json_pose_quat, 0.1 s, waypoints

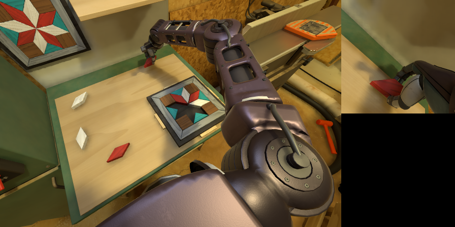R 678 -273 73, 1 0 -100, 100 2 1, 33, tips 13 16 104, 20 61 106, 5 61 105, -9 34 48, -18 35 43. Base. Head -32 58. Camera 111 -38 527, 45 -28 -85, -53 -85 0
{"arm": {"position": [0.678, -0.273, 0.073], "rotation": [0.003, 0.702, 0.712, 0.002], "gripper": 0.033, "thumb": [0.013, 0.016, 0.104], "index": [0.020, 0.061, 0.106], "middle": [0.005, 0.061, 0.105], "ring": [-0.009, 0.034, 0.048], "little": [-0.018, 0.035, 0.043]}, "base": [0.000, 0.000, 0.000], "head": [-0.557, 1.013]}

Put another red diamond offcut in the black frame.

{"arm": {"position": [0.600, -0.281, 0.076], "rotation": [-0.002, 0.568, 0.823, 0.002], "gripper": 0.019, "thumb": [0.014, 0.032, 0.101], "index": [0.019, 0.053, 0.104], "middle": [0.005, 0.054, 0.103], "ring": [-0.009, 0.035, 0.047], "little": [-0.018, 0.034, 0.043]}, "base": [0.000, -0.001, 0.000], "head": [-0.553, 1.013]}
